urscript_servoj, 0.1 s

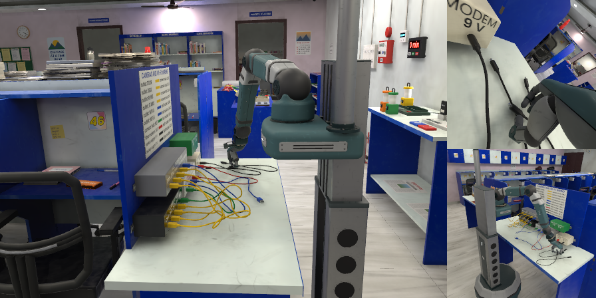R joints 71 71 85 -13 -5, 280 -584 10, -5 -2 -100, 40 -92 0, 11, tips 17 28 105, 17 65 107, 6 43 74. Torso joints 768. Base. Camera 189 1177 546, 8 -97 -24, -100 -7 -3
servoj([1.2305, 1.2358, 1.4893, -0.2333, -0.0867])
rq_move(226)
set_thumb([0.017, 0.028, 0.105])
set_index([0.017, 0.065, 0.107])
set_middle([0.006, 0.043, 0.074])
set_torso([0.768])
set_base([0.000, 0.000, 0.0000])

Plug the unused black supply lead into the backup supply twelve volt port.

servoj([1.2283, 1.2633, 1.4682, -0.2414, -0.0833])
rq_move(223)
set_thumb([0.017, 0.028, 0.106])
set_index([0.018, 0.066, 0.108])
set_middle([0.006, 0.044, 0.074])
set_base([0.000, 0.000, 0.0002])
